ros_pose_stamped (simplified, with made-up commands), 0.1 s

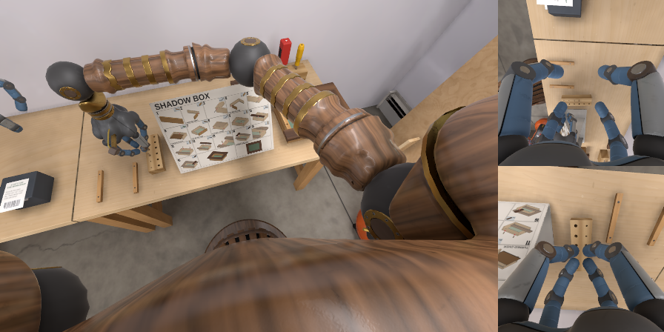R 539 281 152, -1 -2 -100, 65 76 -2, 17, tips 0 -18 179, 18 0 179, 0 18 179, -18 0 178. L 595 562 324, 0 0 -100, 67 75 0, 86, tips 0 53 179, 53 0 178, 0 -53 179, -53 0 179. Base. Camera 95 -10 743, 41 -11 -91, -26 -97 0
right_pose: {position: {x: 0.5386, y: 0.2809, z: 0.1520}, orientation: {x: -0.348, y: -0.937, z: 0.009, w: 0.002}}
right_gripper: {position: 0.0171}
right_thumb: {thumb_x: 0.0000, thumb_y: -0.0184, thumb_z: 0.1788}
right_index: {index_x: 0.0181, index_y: -0.0003, index_z: 0.1789}
right_middle: {middle_x: -0.0001, middle_y: 0.0184, middle_z: 0.1787}
right_ring: {ring_x: -0.0179, ring_y: -0.0001, ring_z: 0.1785}
left_pose: {position: {x: 0.5954, y: 0.5617, z: 0.3243}, orientation: {x: -0.356, y: -0.934, z: 0.000, w: 0.000}}
left_gripper: {position: 0.0865}
left_thumb: {thumb_x: 0.0000, thumb_y: 0.0531, thumb_z: 0.1794}
left_index: {index_x: 0.0533, index_y: 0.0001, index_z: 0.1785}
left_middle: {middle_x: 0.0004, middle_y: -0.0530, middle_z: 0.1788}
left_ring: {ring_x: -0.0535, ring_y: 0.0004, ring_z: 0.1790}
base: {forward: 0.0000, left: 0.0000, turn_left: 0.000}

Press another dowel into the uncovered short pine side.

right_pose: {position: {x: 0.5642, y: 0.2953, z: 0.1159}, orientation: {x: -0.347, y: -0.938, z: 0.000, w: -0.002}}
right_thumb: {thumb_x: 0.0000, thumb_y: -0.0179, thumb_z: 0.1790}
right_index: {index_x: 0.0179, index_y: -0.0002, index_z: 0.1794}
right_middle: {middle_x: 0.0000, middle_y: 0.0179, middle_z: 0.1793}
right_ring: {ring_x: -0.0182, ring_y: -0.0001, ring_z: 0.1787}
left_pose: {position: {x: 0.5953, y: 0.5617, z: 0.3242}, orientation: {x: -0.356, y: -0.934, z: 0.000, w: 0.000}}
left_gripper: {position: 0.0867}
left_index: {index_x: 0.0532, index_y: 0.0001, index_z: 0.1785}
left_middle: {middle_x: 0.0005, middle_y: -0.0529, middle_z: 0.1788}
left_ring: {ring_x: -0.0534, ring_y: 0.0003, ring_z: 0.1790}
base: {forward: -0.0001, left: 0.0001, turn_left: 0.000}
